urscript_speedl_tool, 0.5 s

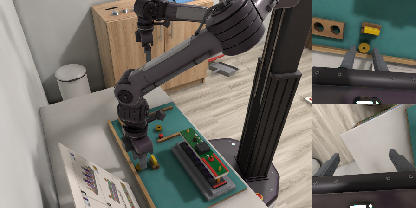R -56 557 1056, 0 100 0, 11 0 -99, 110. L -75 666 567, 0 100 0, 51 0 -86, 37. Base. Camera 717, -2 61 79, 100 3 0

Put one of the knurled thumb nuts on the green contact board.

speedl(in_tool([0.000, 0.000, 0.000, 0.00, 0.00, 0.00]), a=5) # right
rq_move(0) # right
speedl(in_tool([-0.001, 0.001, 0.046, 0.00, 0.00, 0.00]), a=5) # left
rq_move(170) # left
set_base([0.000, 0.000, 0.000])
